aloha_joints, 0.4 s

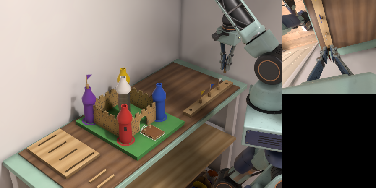R joints 21 47 -58 112 52 52 7, 220 -415 127, 0 -1 -100, 91 -41 0, 12. Torso joints 360. Base. Camera 96 1203 986, 26 -80 -54, -95 -30 -2
[0.371, 0.822, -1.010, 1.951, 0.909, 0.899, 0.127, 0.09, 0.360, 0.000, 0.000, 0.000]

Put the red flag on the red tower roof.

[-0.020, 0.668, -1.208, 2.075, 0.778, 0.958, 0.374, 0.06, 0.359, 0.000, 0.000, 0.000]
